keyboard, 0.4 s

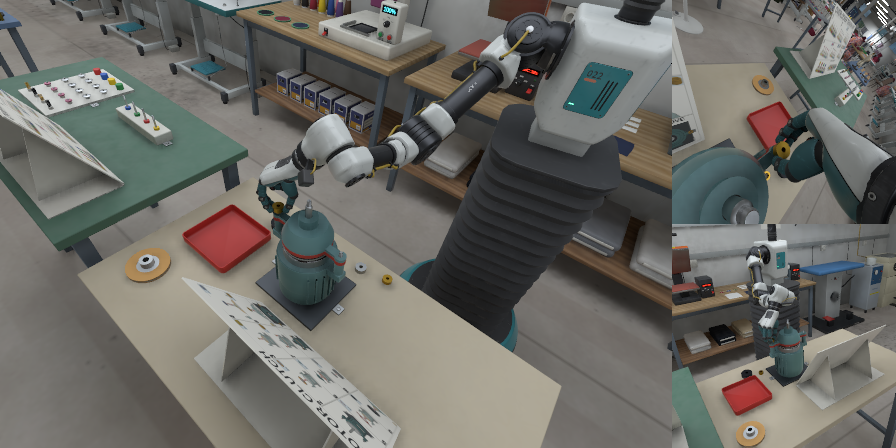R -89 547 581, 0 100 0, -98 0 21, 19, tips 16 30 124, 24 63 125, 6 65 125, -10 40 61, -21 39 55. Base. Camera 770, 6 71 70, 100 -8 0

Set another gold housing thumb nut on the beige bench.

> s1 q12 x15 ring 0 1 -4 little -1 1 -3
